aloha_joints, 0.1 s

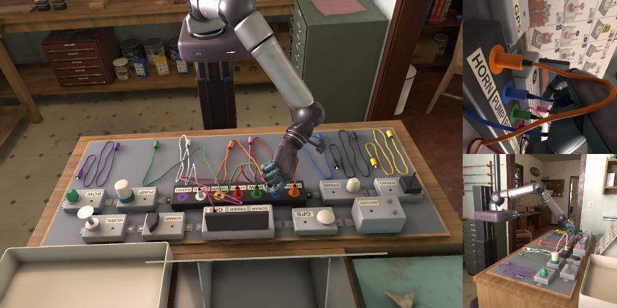R joints -20 75 23 67 79 -72 -109, 663 165 984, 8 -78 -62, 100 7 5, 28, tips 15 17 109, 16 77 110, 6 44 72, -10 41 64, -21 40 57. Torso joints 864. Base. Camera 1314 123 1708, -73 -4 -68, 0 100 -6
[-0.352, 1.308, 0.405, 1.168, 1.372, -1.263, -1.903, 0.30, 0.015, 0.017, 0.109, 0.016, 0.077, 0.110, 0.006, 0.044, 0.072, -0.010, 0.041, 0.064, -0.021, 0.040, 0.057, 0.864, 0.000, 0.000, 0.000]

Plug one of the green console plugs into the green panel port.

[-0.265, 1.123, 0.552, 1.309, 1.469, -1.162, -1.769, 0.36, 0.015, 0.012, 0.109, 0.015, 0.081, 0.111, 0.006, 0.043, 0.075, -0.010, 0.041, 0.066, -0.021, 0.040, 0.058, 0.864, 0.000, 0.000, 0.000]
